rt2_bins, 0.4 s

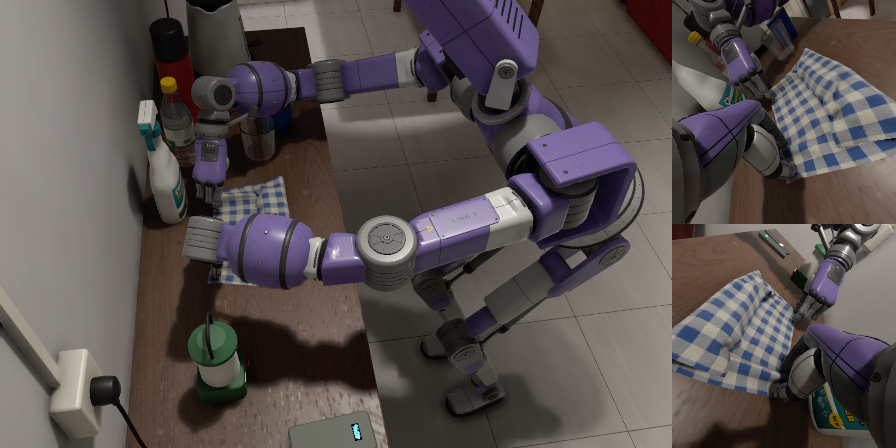R 624 -187 15, 10 -4 -99, 30 95 0, 13, tips 14 26 124, 15 65 125, 6 44 74, -10 41 66. L 658 -16 15, 11 -1 -99, 12 99 0, 17, tips 14 -22 125, 15 -64 125, 6 -43 74, -10 -40 66. Base. Camera 655 746 985, -20 -62 -76, -95 30 0

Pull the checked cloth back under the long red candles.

0 130 133 127 128 128 128 243 128 130 128 128 123 128 128 128 128 128 128 128 127 123 129 128 128 128 243 127 126 128 129 132 128 128 128 128 128 128 128 128 128 128
